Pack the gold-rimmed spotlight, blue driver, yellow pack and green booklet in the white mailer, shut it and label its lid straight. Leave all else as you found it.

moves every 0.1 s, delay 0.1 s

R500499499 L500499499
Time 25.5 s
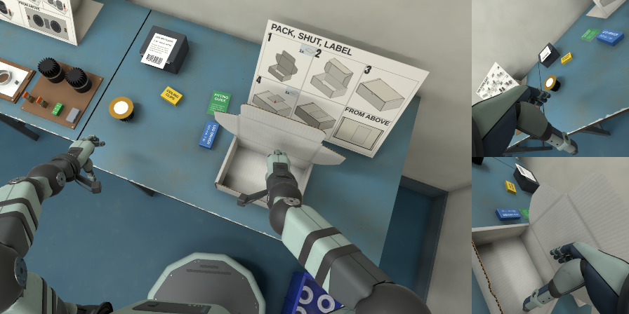C573 R526708303501600499508501600080t513490603i518589604m503590605r489590602e552617231 L410710314500600501493501400081t513510603i518411604m503411605r489410602e423612243

R500497499 L500497499
R500492499e500493501 L500492499e500493501
R500484499e500485502 L500485499e499485502
R499477499e500479501 L499477499e500479501
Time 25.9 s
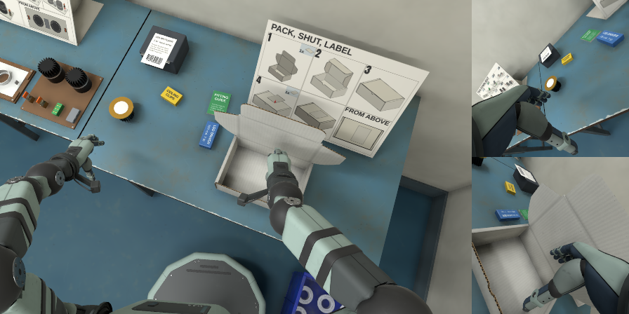C573 R526706303501600499508501600080t513490603i518589604m503590605r489590602e552616230 L410708314500600501493501400081t513510603i518411604m503411605r489410602e423611243

R499473499e499477498 L499473499e501477498
R500474499e499478499 L500474499e501478499
R500476499e500478500 L500476499e500478500
R500479499e500479502 L500479499e500479502
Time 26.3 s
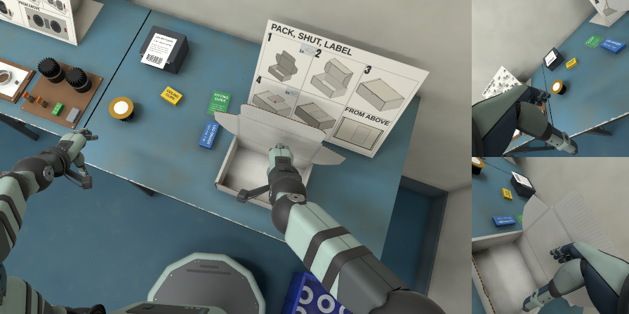C573 R526696303501600499508501600080t513490603i518589604m503590605r489590602e552606229 L410697314500600501493501400081t513510603i518411604m503411605r489410602e424602242

R500478499e500479501 L500478499e500479501
R500479499e500479502 L500479499e500479502
R500478499e500479502 L500478499e500479502
R499479498e500479502 L499479499e499479502
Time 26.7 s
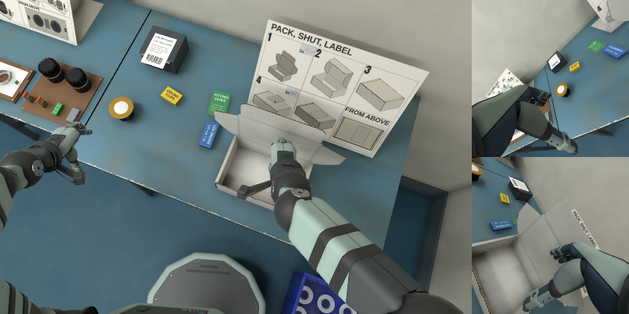C573 R526687303501600499508501600080t513490603i518589604m503590605r489590602e552597229 L410688314500600501493501400081t513510603i518411604m503411605r489410602e424593242

R499480499e500479502 L499480499e499480503
R500484499e500480505 L500484499e499481506
R500490499e500487506 L500491499e499487506
Re500495503 Le500496504
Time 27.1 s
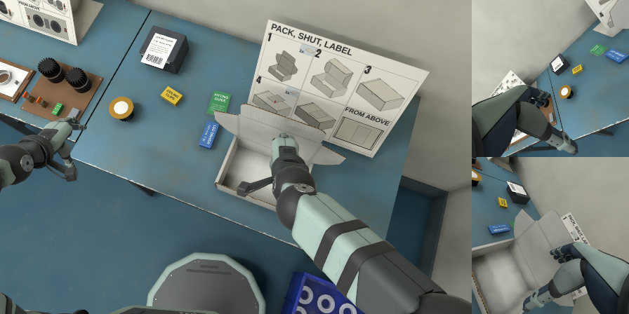C573 R526679303501600499508501600080t513490603i518589604m503590605r489590602e552589230 L410681314500600501493501400081t513510603i518411604m503411605r489410602e423584243

hold
R500499499
hold
hold
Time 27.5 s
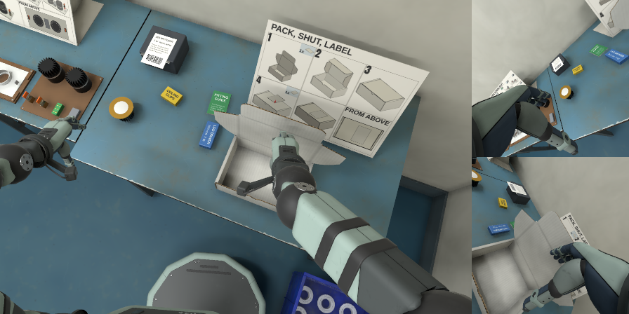C573 R526679303501600499508501600080t513490603i518589604m503590605r489590602e552587231 L410681315500600501493501400081t513510603i518411604m503411605r489410602e423583244

B501500496
B503501486
L500499499 B506502471
B508502456
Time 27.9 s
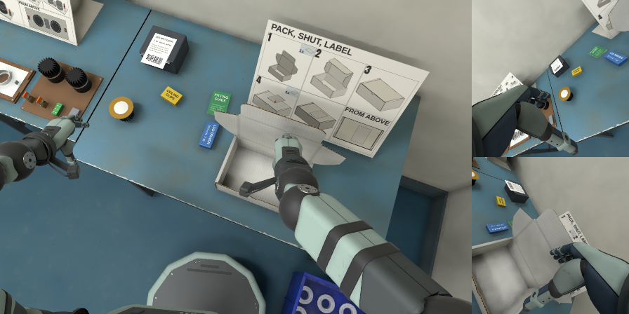C573 R528679302501600499510501599080t513490603i518589604m503590605r489590602e553587230 L413681317500600501490501400081t513510603i518411604m503411605r489410602e424583245

B511502444
B513503434
B514503428
B514503424
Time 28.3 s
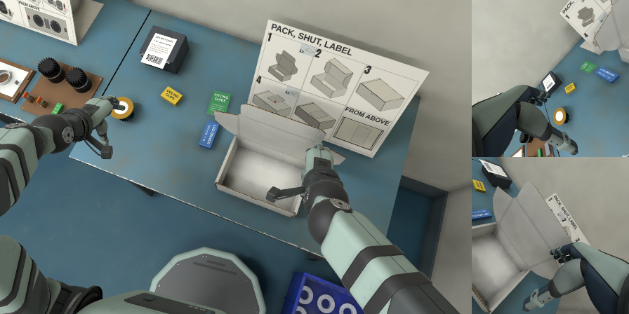C573 R545679295500600499527501596080t513490603i518589604m503590605r489590602e557587221 L434681329500600501473501404081t513510603i518411604m503411605r489410602e432583255

B515503424
B514503427
B513503433
B512503440
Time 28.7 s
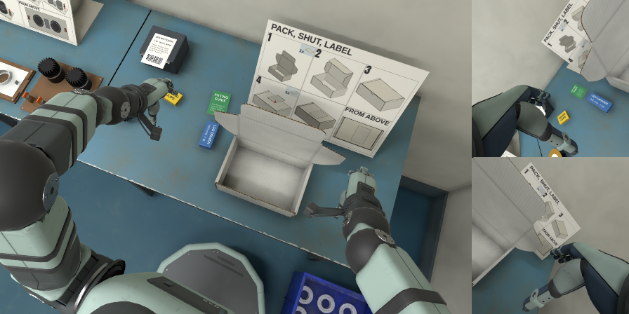C573 R564679282500600499547501588080t513490603i518589604m503590605r489590602e560587207 L463681339500600500453500412081t513510603i518411604m503411605r489410602e445583268

B510502452
B507501466
B503501480
hold
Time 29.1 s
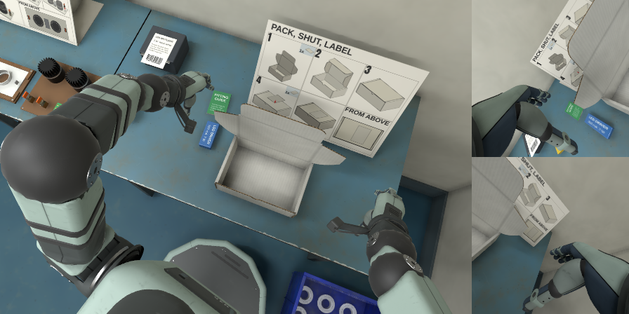C573 R574679273500600499558501582080t513490603i518589604m503590605r489590602e560587198 L481681343500600500442500418081t513510603i518411604m503411605r489410602e455583274

hold
hold
hold
hold
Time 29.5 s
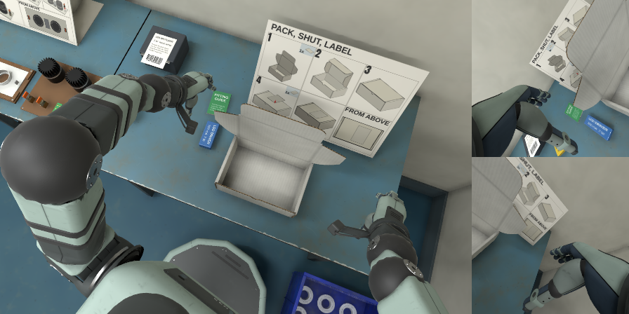C573 R574679272500600499558500581080t513490603i518589604m503590605r489590602e560587197 L481680342500600501442501419081t513510603i518411604m503411605r489410602e456583275

hold
hold
hold
Lt500501500i500499500
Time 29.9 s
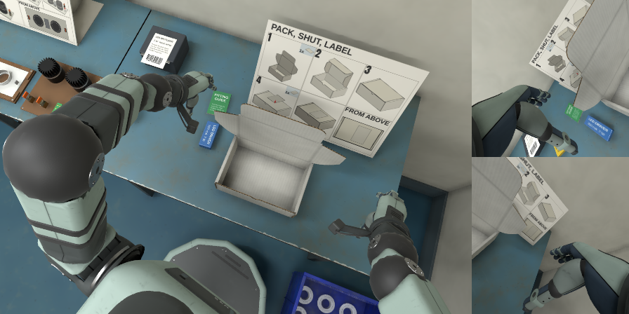C573 R574679272500600499558501581080t513490603i518589604m503590605r489590602e560587197 L482681342500600501442501419081t513510603i518411604m503411605r489410602e456583275

Lt500505498i500494497m500497498r500499499
Lt498512494i500490495m500489495r500493497
Lt499516490i500483490m500486492r500488493
Lt500515488i500483488m500486490r500486491
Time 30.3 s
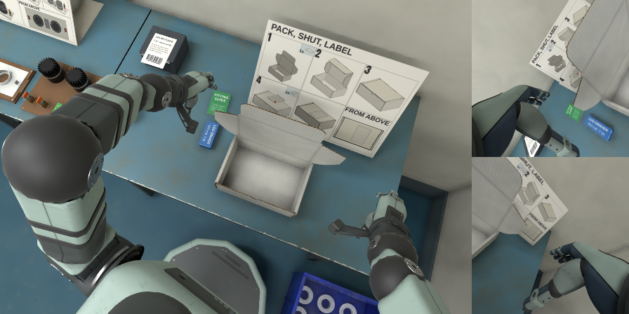C573 R574679272500600499558501581080t513490603i518589604m503590605r489590602e560587197 L482681342500600501442501419081t512518600i518406602m503404602r489406600e456583275

Lt501509492m500492493r500487490
Lt501504496i500493493m500493494
Lt501502498m500495496r500494495
hold
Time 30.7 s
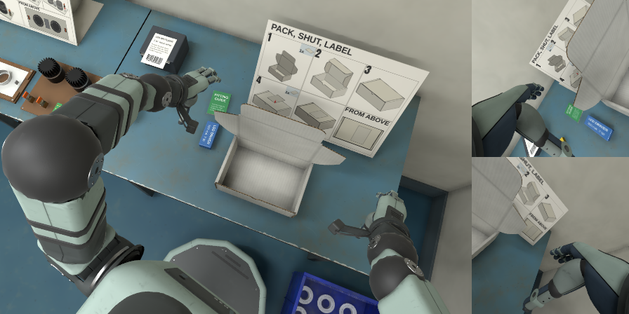C573 R574679272500600499558501581080t513490603i518589604m503590605r489590602e560587197 L481681342500600501442501419081t513530590i518391591m503391593r489391589e456583275

L495499501500503499500t500497503i500507505m500505504r500504504
L485499503500510496500t500493506i500510508m500509507r500509507
L473503506501515494500t500490508i500508506m500511509r500512508
L461510509501517493500t500491506i500506504m500505503r500506504e453508536
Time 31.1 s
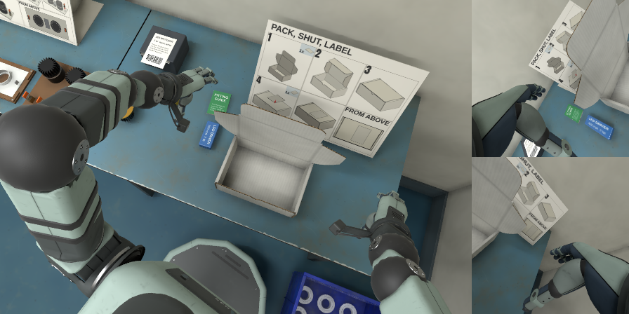C573 R575679272500600499558501581080t513490603i518589604m503590605r489590602e560587197 L478680343503600500435503424081t513526594i518397596m503396597r489396593e451582278

L454515512501518493500m500503502r500504503e457516540
L452517513502517493500t500498500i500507503m500502500e464522541
L452518513503517494500t500506496i500502501m500501501r500501501e461526538
L451517512503517494500t500503498m500502501r500501500e454529532
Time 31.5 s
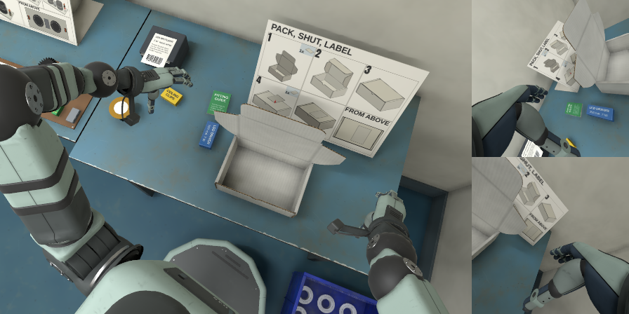C573 R574679273500600499558501581080t513490603i518589604m503590605r489590602e560587197 L459687349513599501419511442081t513519598i518404600m503401599r489401597e434588293

L451518512504516494500t500498502
L451520512504515494500t500488505i500506502m500503500
L452523513504513495500t500500499i500499500m500500501
L455526513504510496500t500501500i500498500
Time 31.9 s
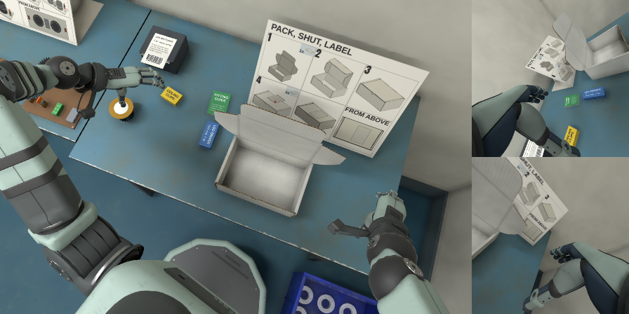C573 R574679273500600499558501581080t513490603i518589604m503590605r489590602e560587197 L439695355521598501409520463081t513516600i518406601m503403600r489402597e414601305

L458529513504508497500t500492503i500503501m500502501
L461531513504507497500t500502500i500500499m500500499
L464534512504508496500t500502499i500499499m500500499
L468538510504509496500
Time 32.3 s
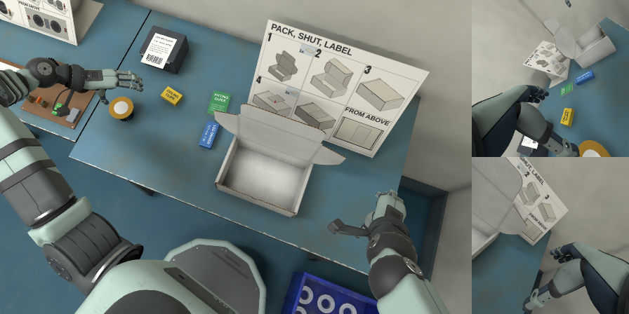C573 R574679273500600499558501581080t513490603i518589604m503590605r489590602e560587197 L422708361527596503407527476081t513516600i518405600m503403601r489402597e397621311

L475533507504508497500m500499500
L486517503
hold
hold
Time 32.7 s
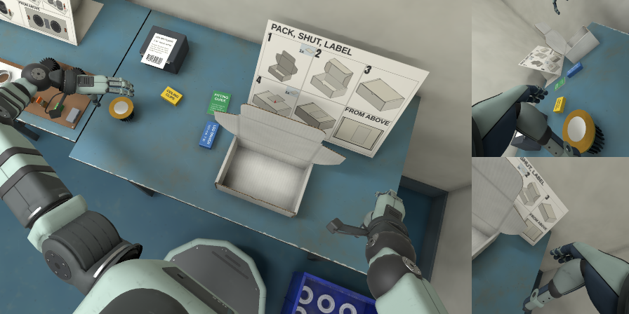C573 R574679273500600499558501581080t513490603i518589604m503590605r489590602e560587197 L413719364531595504406531485081t513519599i518403599m503402600r489402597e386643309

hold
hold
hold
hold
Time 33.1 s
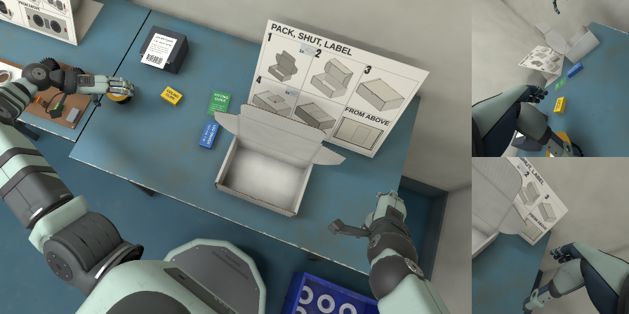C573 R574679273500600499558501581080t513490603i518589604m503590605r489590602e560587197 L414719364531595505406531485081t513519599i518403599m503402600r489402597e386642310

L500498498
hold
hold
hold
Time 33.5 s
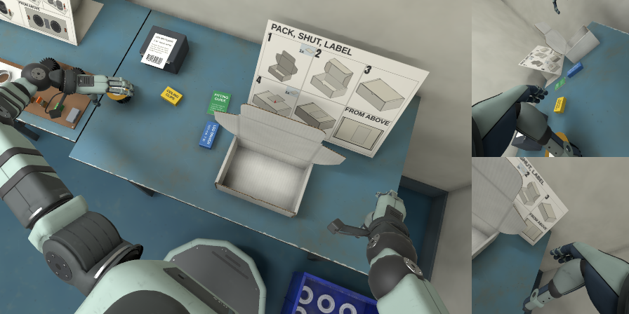C573 R574679273500600499558501581080t513490603i518589604m503590605r489590602e560587197 L414719364531595505406531485081t513519599i518403599m503402600r489402597e386642310

L497499508500494500500
L494499517500489500500
L492499522500486500500
L492499522500486500500
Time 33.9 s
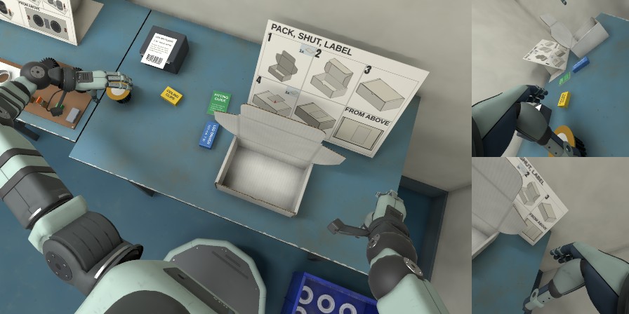C573 R574679273500600499558501581080t513490603i518589604m503590605r489590602e560587197 L412719369530595507408531476081t513519599i518403599m503402600r489402597e386643309

L493499522501486500500
L493498521501487500500
L496498513500492500500
hold
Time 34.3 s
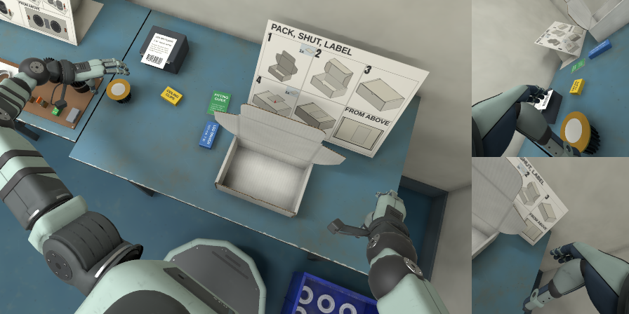C573 R574679273500600499558501581080t513490603i518589604m503590605r489590602e560587197 L409719378528595513414531459081t513519599i518403599m503402600r489402597e385645309

hold
hold
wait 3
L501498497
hold
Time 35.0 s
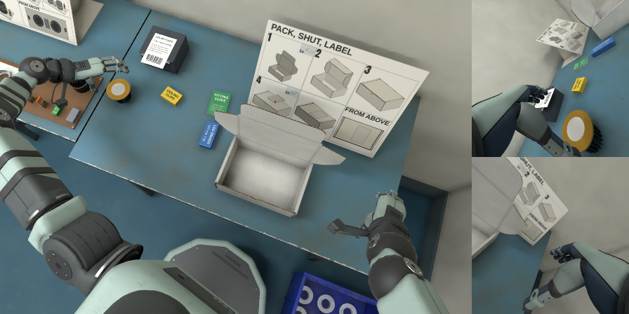C573 R574679273500600499558501581080t513490603i518589604m503590605r489590602e560587197 L409719379528595513415531458081t513519599i518403599m503402600r489402597e385645309

hold
hold
L500512498
L500524497
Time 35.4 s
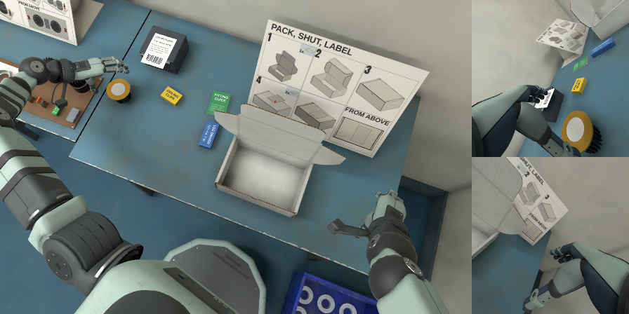C573 R574679273500600499558501581080t513490603i518589604m503590605r489590602e560587197 L409719379528595513415531458081t513519599i518403599m503402600r489402597e385645309

L499528496
L501522498
L501517498
L501512498
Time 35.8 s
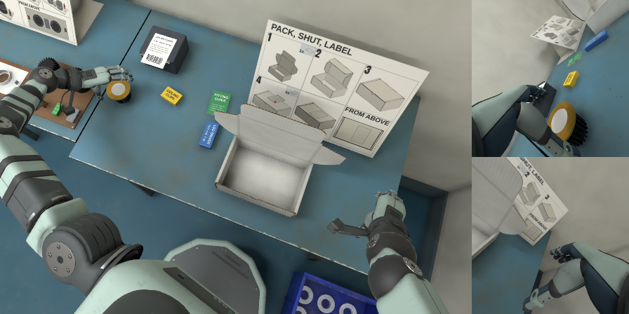C573 R574679273500600499558501581080t513490603i518589604m503590605r489590602e560587197 L409730378528595513415531458081t513519599i518403599m503402600r489402597e383653307

L500509499
L500508500501500500500
L501509499
L501506498
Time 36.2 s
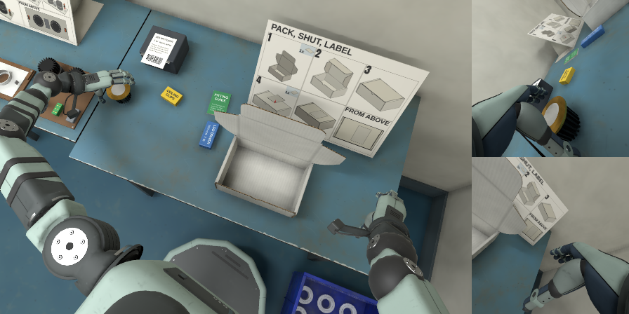C573 R574679273500600499558501581080t513490603i518589604m503590605r489590602e560587197 L408735378528595513415531458081t513519599i518403599m503402600r489402597e384657307

hold
L501499498
hold
hold
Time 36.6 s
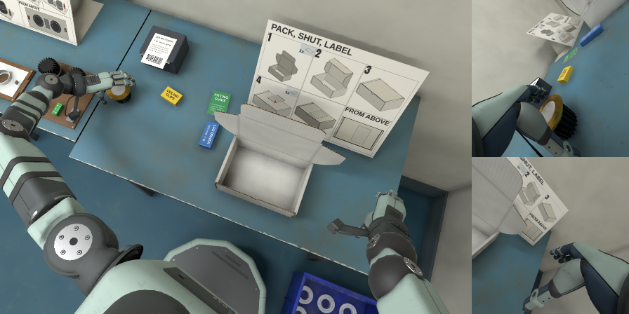C573 R574679273500600499558501581080t513490603i518589604m503590605r489590602e560587197 L409736378528595514415531458081t513519599i518403599m503402600r489402597e384659308

L501500499t500498501m500501501r500500501
L501501500t500495503i500504503m500505503r500504503
L501501500r500505503
Li500505503m500505503r500506503
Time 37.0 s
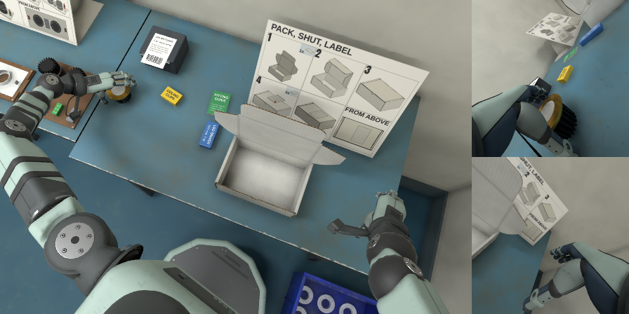C573 R574679273500600499558501581080t513490603i518589604m503590605r489590602e560587197 L409737378528595514415531458081t513516601i518405601m503405602r489404599e385660308

Lt500497501m500501500
Lt500489503i500507503m500503501
Lt500498501i500502501m500502501r500501501
Lt500497502i500504502m500505502r500504501
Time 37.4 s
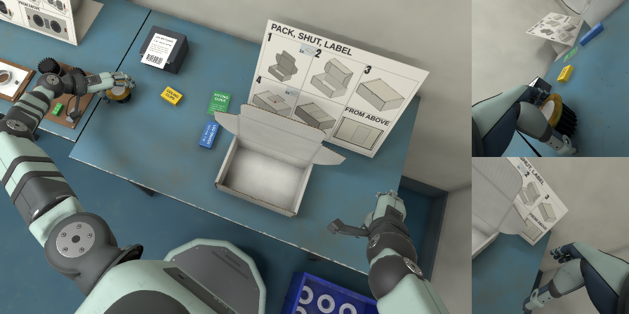C573 R574679273500600499558501581080t513490603i518589604m503590605r489590602e560587197 L409737379528595514415531458081t513509603i518411604m503408604r490409601e385661309

Lt500496501i500506501m500507501r500508501
Lt500492501i500509501m500510501r500510500
Li500497499m500511500r500510500
Lt500501500m500511500r500510500
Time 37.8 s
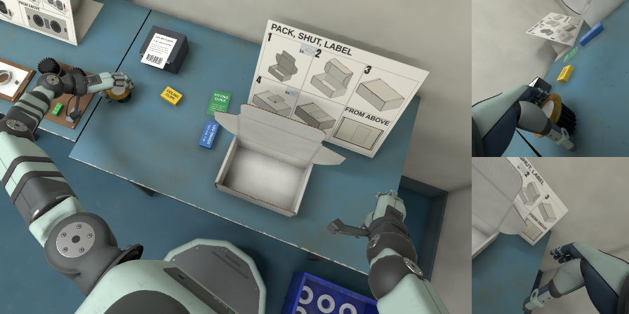C573 R574679273500600499558501581080t513490603i518589604m503590605r489590602e560587197 L409737379528595514415531458079t513507604i518415605m503417605r490418602e385661309

Lt500495502i500508502m500501500r500501500
Lt499487503i500513502m500501500r500501500
L501497498t499480503i500514502m500501500r500501500
L501492499t499485502m500503500r500503500
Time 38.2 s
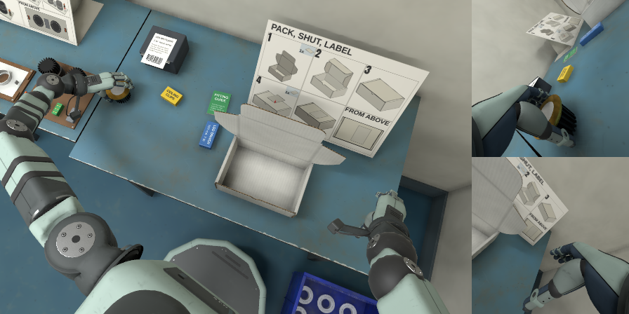C573 R574679273500600499558501581080t513490603i518589604m503590605r489590602e560587197 L409737379528595514415531458070t513501606i518419606m503419605r489421602e385661309

L500486499t500488501i499511500m500506500r500504500e489487492
L501482498
L505483495r501505500
L511485492501502500500i499507501
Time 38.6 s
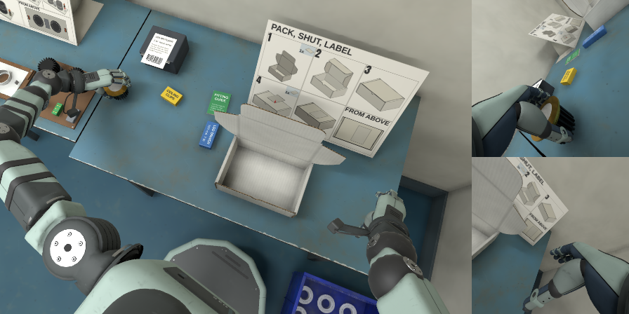C573 R574679273500600499558501581080t513490603i518589604m503590605r489590602e560587197 L409732378528595514415531458063t513497606i518423605m503421605r489422602e382656305

L515485489
L515485489500503501500
L514485488500503501500
L523484483500504501500
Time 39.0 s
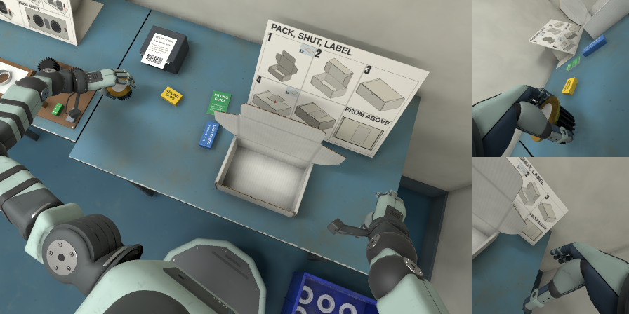C573 R574679273500600499558501581080t513490603i518589604m503590605r489590602e560587197 L415727375528595513413531461063t513497606i518423606m503421605r489422602e376657298

L534480474501505500500
L541479469502506500500
L543480467502507501500
L544483466501507501500
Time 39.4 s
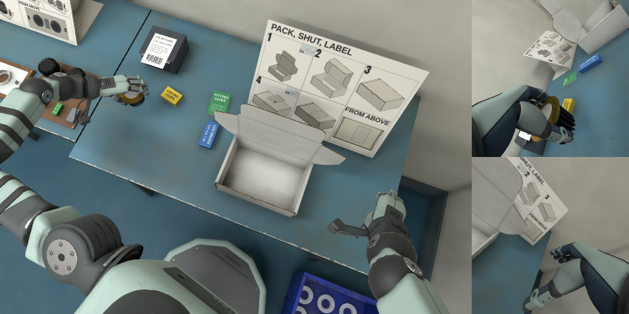C573 R574679273500600499558501581080t513490603i518589604m503590605r489590602e560587197 L429720364529595513411531468063t513497606i518423606m503421605r489422602e372660291

L544485466501506500500
L543485465501506500500
L541485463501506500500
L540486461501506500500t499490501r502505500
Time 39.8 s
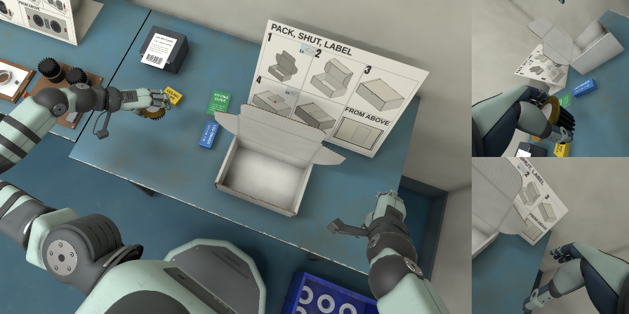C573 R574679273500600499558501581080t513490603i518589604m503590605r489590602e560587197 L447714350529595512408531476063t513497606i518423606m503421605r489422602e370661287

L539487459501505500500
L538489459500503500500
L540491460
L544494464500499499500
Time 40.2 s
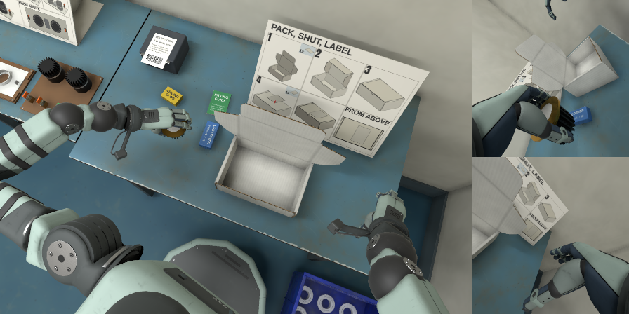C573 R574679273500600499558501581080t513490603i518589604m503590605r489590602e560587197 L463710334529595510407530482063t513498606i518423606m503421605r489422602e370662287

L547496468499497499500
L550498472499496500500
L551498476499496500500
L553499478499495499500
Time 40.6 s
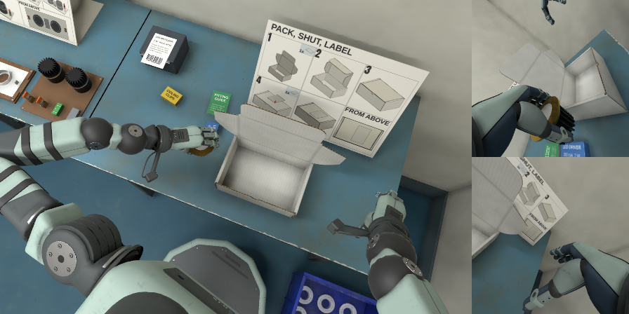C573 R574679273500600499558501581080t513490603i518589604m503590605r489590602e560587197 L483708321529595511407530477063t513498606i518423606m503421605r489422602e376656299

L553499480499495499500
L553500480499495500500
L553500481499495500500
L554500482499495499500
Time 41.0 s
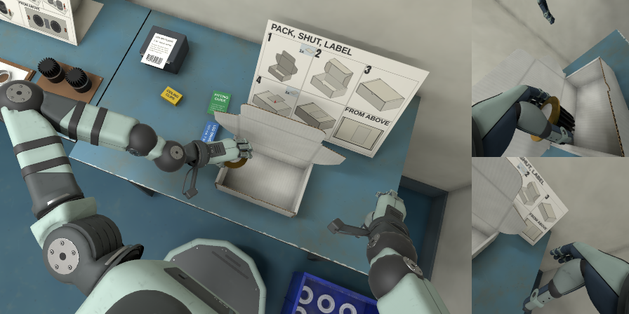C573 R574679273500600499558501581080t513490603i518589604m503590605r489590602e560587197 L505709313528595511409530470063t513498606i518423606m503421605r489422602e402643320

L554501482499495499500
L554502483500495499500e587484504
L552503484500495500500e579491496
L535502488499496500500e552497494
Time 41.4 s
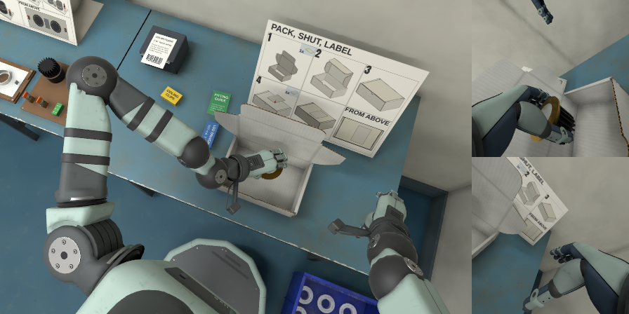C573 R574679273500600499558501581080t513490603i518589604m503590605r489590602e560587197 L528710306528595512412531463063t513498606i518423606m503421605r489422602e438634327

L514500494e523498496
L500499499
hold
hold
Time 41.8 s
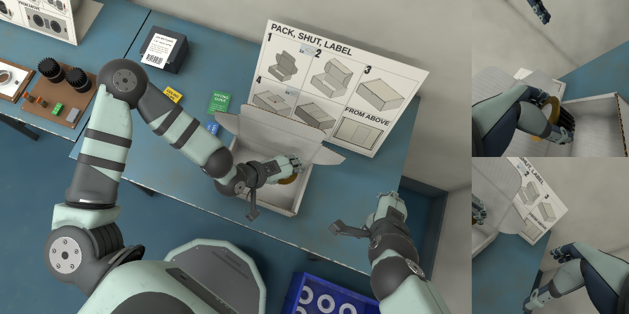C573 R574679272500600499558501581080t513490603i518589604m503590605r489590602e560587197 L534710304528595512413531461063t513498606i518423606m503421605r489422602e452632325

hold
hold
L499500500
hold
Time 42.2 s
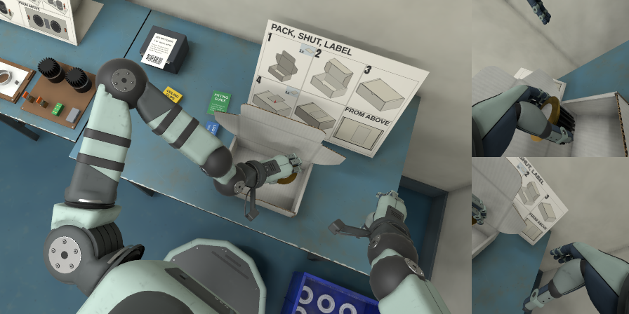C573 R574679272500600499558501581080t513490603i518589604m503590605r489590602e560587197 L534710304528595512413531461063t513498606i518423606m503421605r489422602e452632325

hold
hold
hold
L499512501
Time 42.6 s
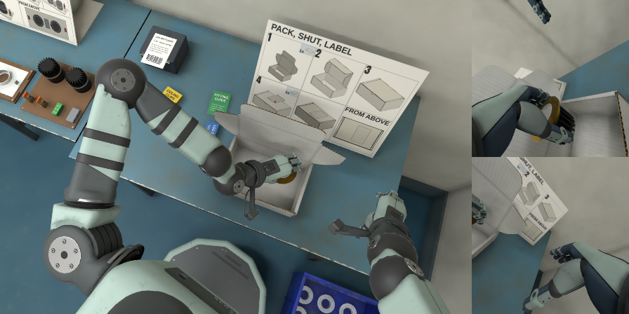C573 R574679272500600499558501581080t513490603i518589604m503590605r489590602e560587197 L534710304528595512413531461063t513498606i518423606m503421605r489422602e451633325

L499525503
L499534502
L499534501
L499535499
